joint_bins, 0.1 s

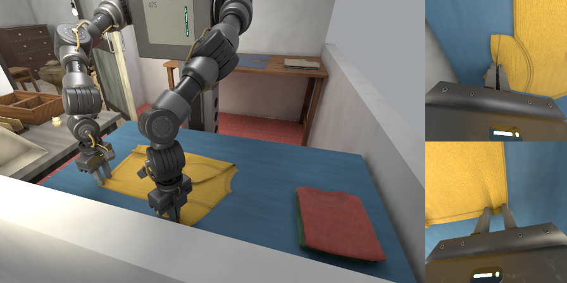R joints 79 -7 -126 47 -58 16 59, 589 -56 15, -3 0 -100, 100 4 -3, 26. L joints 79 9 -125 39 -56 20 20, 650 250 15, 1 0 -100, -94 33 -1, 4. Torso joints 774. Base. Camera 989 496 527, -79 -29 -54, -34 94 -1

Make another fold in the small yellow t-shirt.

128 128 128 127 128 129 128 51 128 128 128 128 128 128 128 3 128 128 128 128
